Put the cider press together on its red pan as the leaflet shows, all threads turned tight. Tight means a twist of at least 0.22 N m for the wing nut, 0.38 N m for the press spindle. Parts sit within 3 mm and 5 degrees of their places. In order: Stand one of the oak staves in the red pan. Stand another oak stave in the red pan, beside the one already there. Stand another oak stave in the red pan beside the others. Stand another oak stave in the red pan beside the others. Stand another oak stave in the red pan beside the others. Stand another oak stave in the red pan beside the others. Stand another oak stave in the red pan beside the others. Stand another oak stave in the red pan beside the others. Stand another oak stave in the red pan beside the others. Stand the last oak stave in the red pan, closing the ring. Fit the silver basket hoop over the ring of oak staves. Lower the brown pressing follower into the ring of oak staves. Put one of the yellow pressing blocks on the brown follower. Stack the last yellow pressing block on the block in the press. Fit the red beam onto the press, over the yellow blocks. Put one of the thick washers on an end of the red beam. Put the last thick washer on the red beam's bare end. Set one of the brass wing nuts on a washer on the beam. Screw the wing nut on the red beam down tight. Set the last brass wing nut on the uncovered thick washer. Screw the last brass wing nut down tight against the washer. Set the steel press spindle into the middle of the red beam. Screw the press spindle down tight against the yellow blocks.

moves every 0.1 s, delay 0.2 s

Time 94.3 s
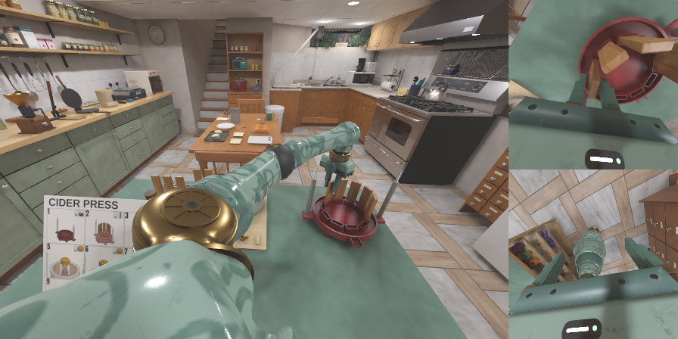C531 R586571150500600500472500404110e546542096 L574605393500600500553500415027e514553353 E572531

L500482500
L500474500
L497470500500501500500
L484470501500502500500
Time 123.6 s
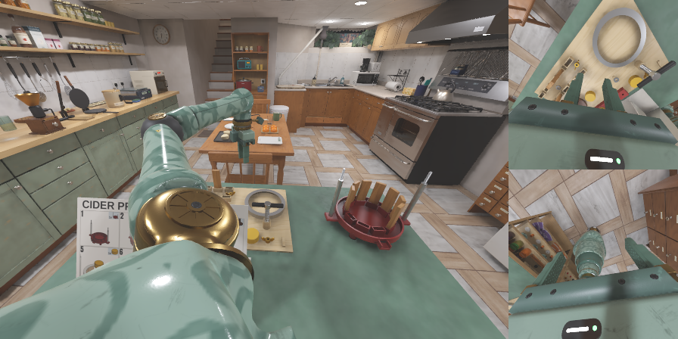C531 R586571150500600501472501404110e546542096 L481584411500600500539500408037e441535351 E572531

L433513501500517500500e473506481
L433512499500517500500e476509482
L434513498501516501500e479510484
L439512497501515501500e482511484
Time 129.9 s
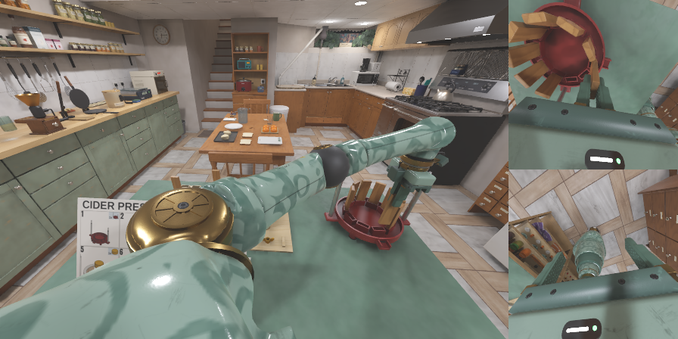C531 R586571150500600500472500404110e546542095 L607594356500600500493499400012e538549335 E572531

hold
hold
hold
hold
hold
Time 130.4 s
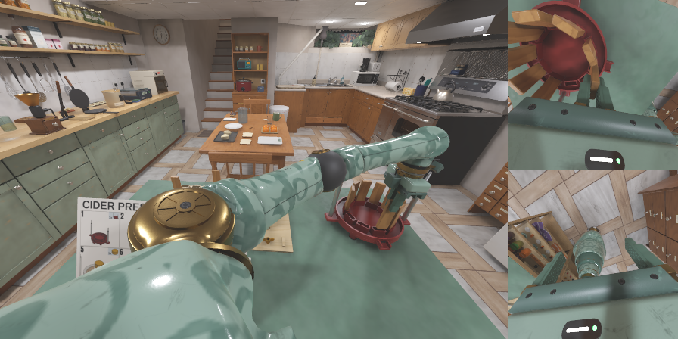C531 R586571150500600500472500404110e546542096 L607597356500600500493500400012e538549335 E572531

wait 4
L498500500
L496501501
L496503501
L498504500
L499505500
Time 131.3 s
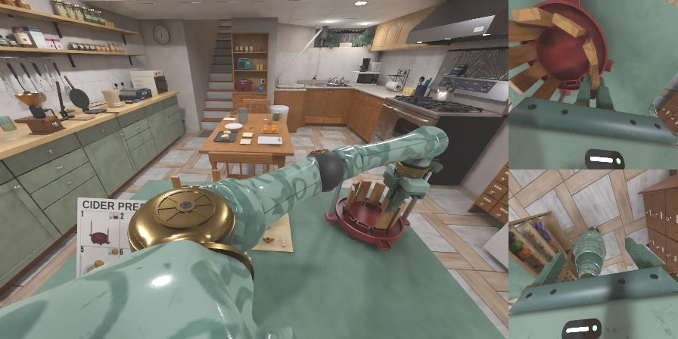C531 R586571150500600500472500404110e546542096 L606597357500600500493500400012e536550337 E572531

L500506500
L500506500
L500505500
L500504500
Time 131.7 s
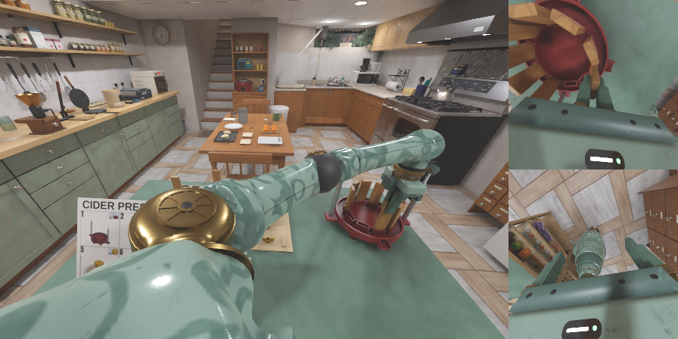C531 R586571150500600500472500404110e546542096 L606600357500600500493500400012e536552336 E572531

L500505500
L500505500
L500505500
L500505500
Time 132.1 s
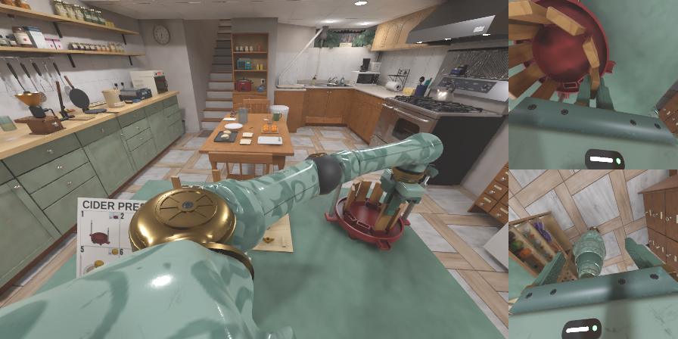C531 R586571150500600500472500404110e546542096 L606602357500600500493500400012e536553336 E572531

L500506500
L500505500
L500505500
L500505500
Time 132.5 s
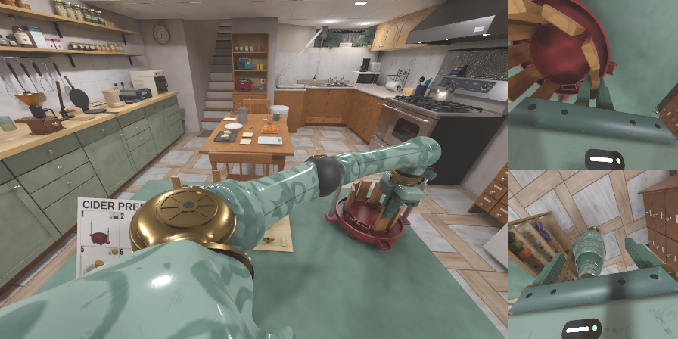C531 R586571150500600500472500404110e546542096 L606605357500600500493500400012e536554336 E572531

L500507500
L500500500
hold
hold
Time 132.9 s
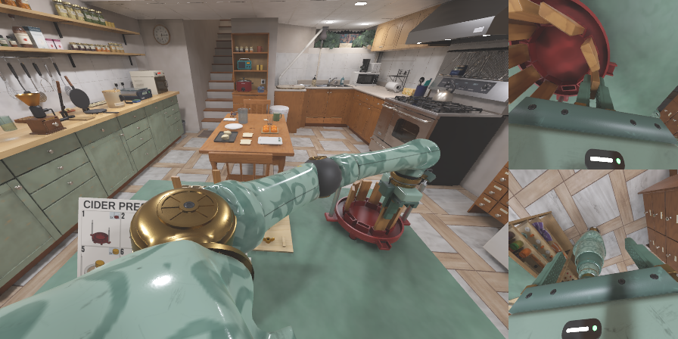C531 R586571150500600501472501404110e546542096 L606605357500600500493500400012e537554336 E572531

hold
hold
hold
L500500500500500500515
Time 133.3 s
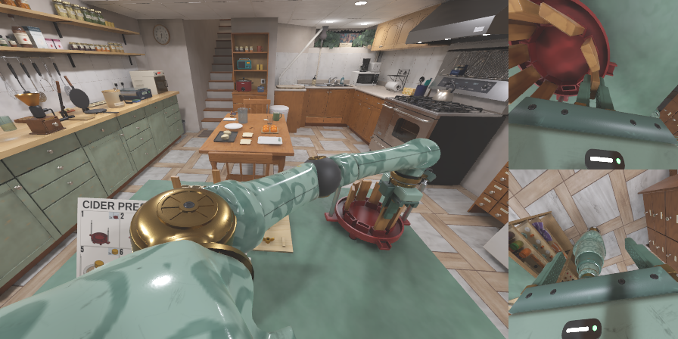C531 R586571150500600500472500404110e546542096 L606605357500600500493500400012e536554336 E572531

L499500500
hold
hold
L500498500
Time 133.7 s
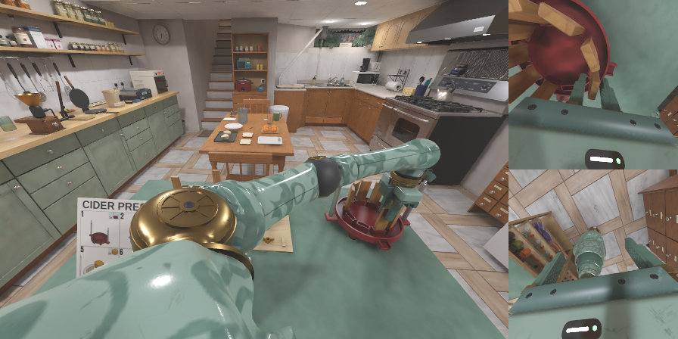C531 R586571150500600500472500404110e546542096 L605605357500600500493500400027e536554336 E572531

L500491500
L500482500
L499475500
L497472501
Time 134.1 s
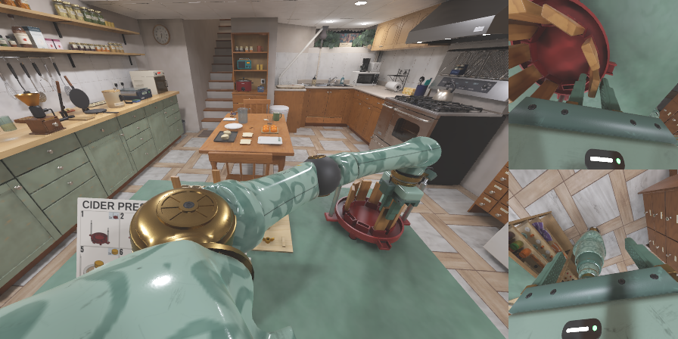C531 R586571150500600500472500404110e546542096 L606600357500600500493500400027e536552336 E572531

L486470503
L472473506
L453484510
L439496513
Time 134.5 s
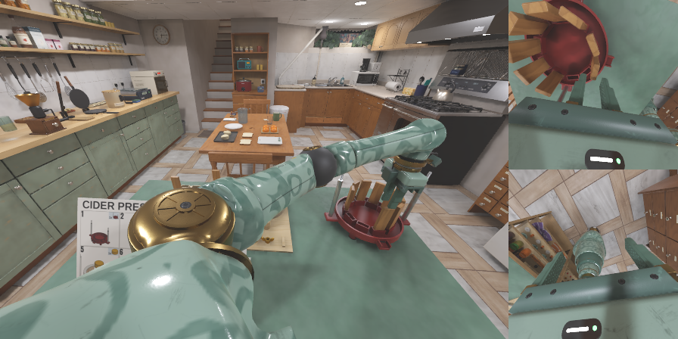C531 R586571150500600501472500404110e545542096 L600590358501600500493500400027e530549343 E572531

L431503514
L431504515499500501510
L432504517
L432504520
